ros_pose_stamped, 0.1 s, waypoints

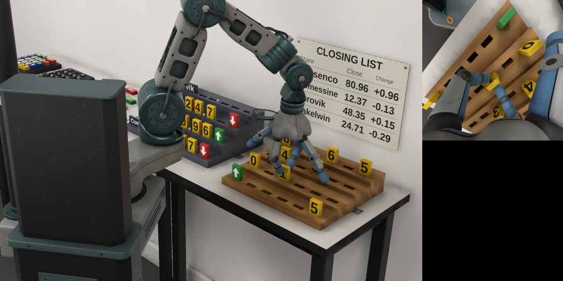R 320 -384 31, 3 5 -100, 82 -57 0, 21, tips 0 -20 157, 124 0 138, 0 20 157, -124 0 138. Base. Camera -1149 -449 764, 90 16 -41, 18 -98 1
pose: {position: {x: 0.3197, y: -0.3843, z: 0.0315}, orientation: {x: -0.886, y: -0.462, z: -0.025, w: 0.014}}
gripper: {position: 0.0210}
thumb: {thumb_x: 0.0000, thumb_y: -0.0198, thumb_z: 0.1569}
index: {index_x: 0.1239, index_y: 0.0000, index_z: 0.1378}
middle: {middle_x: 0.0000, middle_y: 0.0202, middle_z: 0.1575}
ring: {ring_x: -0.1239, ring_y: 0.0000, ring_z: 0.1377}
base: {forward: 0.0000, left: 0.0000, turn_left: 0.000}

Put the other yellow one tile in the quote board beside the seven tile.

pose: {position: {x: 0.3207, y: -0.3841, z: 0.0236}, orientation: {x: -0.887, y: -0.462, z: -0.024, w: 0.012}}
gripper: {position: 0.0206}
thumb: {thumb_x: 0.0000, thumb_y: -0.0196, thumb_z: 0.1569}
index: {index_x: 0.1239, index_y: 0.0000, index_z: 0.1377}
middle: {middle_x: 0.0000, middle_y: 0.0203, middle_z: 0.1574}
